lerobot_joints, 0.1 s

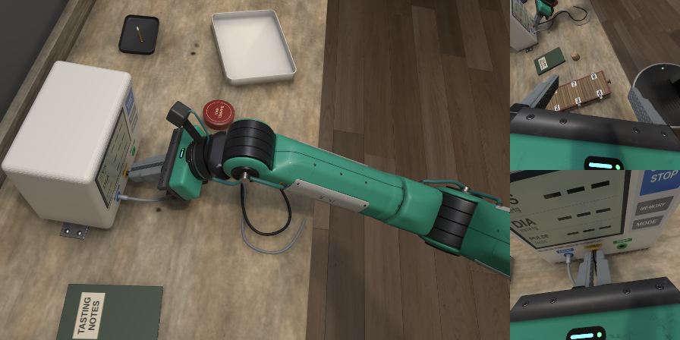R joints 10 37 6 96 -144 52 2, 677 -526 45, 83 -4 -55, -6 -100 -1, 6. L joints 55 26 -42 109 -85 86 -57, 513 4 241, -15 -73 -66, -83 46 -31, 110. Torso joints 657. Camera 525 -177 671, -6 -52 -85, -99 -7 11
{"right_j1.pos": 10.3, "right_j2.pos": 37.3, "right_j3.pos": 6.3, "right_j4.pos": 95.7, "right_j5.pos": -144.1, "right_j6.pos": 52.2, "right_j7.pos": 2.2, "right_grip.pos": 6, "left_j1.pos": 55.2, "left_j2.pos": 26.2, "left_j3.pos": -41.8, "left_j4.pos": 108.6, "left_j5.pos": -85.5, "left_j6.pos": 85.9, "left_j7.pos": -57.2, "left_grip.pos": 100, "t1.pos": 656.7}

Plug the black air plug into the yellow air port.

{"right_j1.pos": 11.3, "right_j2.pos": 37.0, "right_j3.pos": 5.8, "right_j4.pos": 94.5, "right_j5.pos": -144.2, "right_j6.pos": 51.6, "right_j7.pos": 1.8, "right_grip.pos": 0, "left_j1.pos": 55.2, "left_j2.pos": 26.2, "left_j3.pos": -41.9, "left_j4.pos": 108.4, "left_j5.pos": -85.5, "left_j6.pos": 85.9, "left_j7.pos": -57.3, "left_grip.pos": 100, "t1.pos": 656.7}
